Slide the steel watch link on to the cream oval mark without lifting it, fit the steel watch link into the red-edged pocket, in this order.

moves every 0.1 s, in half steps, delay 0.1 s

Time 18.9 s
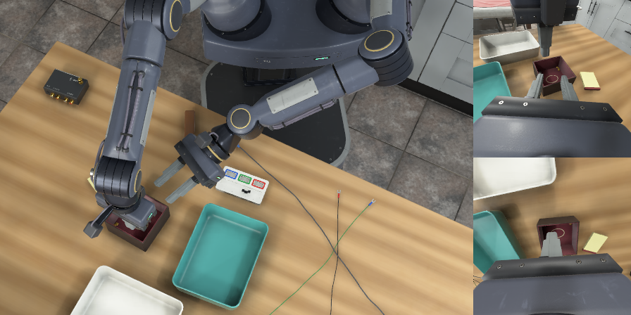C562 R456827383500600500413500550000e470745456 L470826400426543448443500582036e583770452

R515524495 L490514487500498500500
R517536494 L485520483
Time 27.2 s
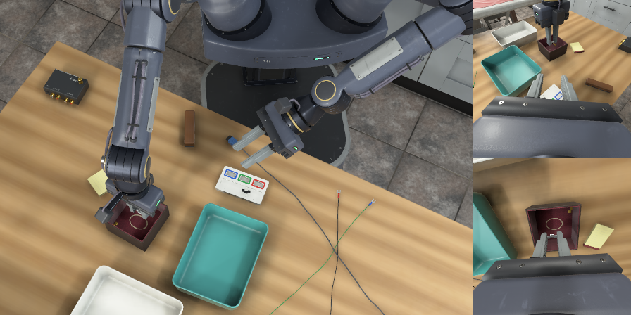C562 R463829394500600500413500549019e470736463 L521814420422555471471509595036e622740470

R576468531500494500500 L622490540499532482500
R592482535500494500500 L624490539501530481500e538456567
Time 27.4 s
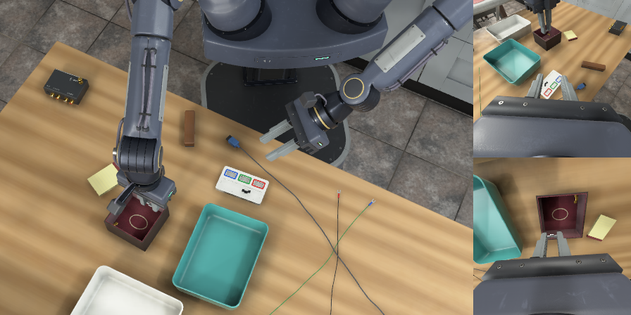C562 R469827397500600500412500547019e473731466 L531813423422558477480511597036e627734478

R605490538500492500500 L627490543501532481500e537464564
R606496541500492500500 L622492540499530482500
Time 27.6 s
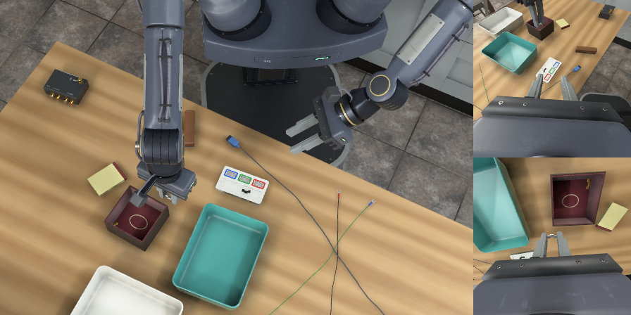C562 R481826401500600500410500545019e477728469 L545812428424564486492512599036e631730485

R605500540500492500500 L609492535498528484500
R606504541500492500500 L599492531500526485500
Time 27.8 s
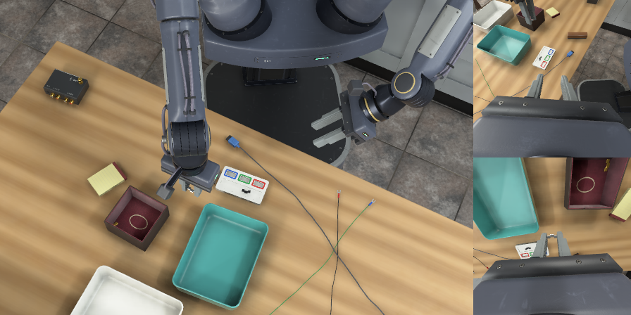C562 R493826405499600500409500542019e482725470 L557811431427568493503513599036e634727491

R599508538500494500500 L573494523500518489500
R593516536501494498500 L550496516501512492500
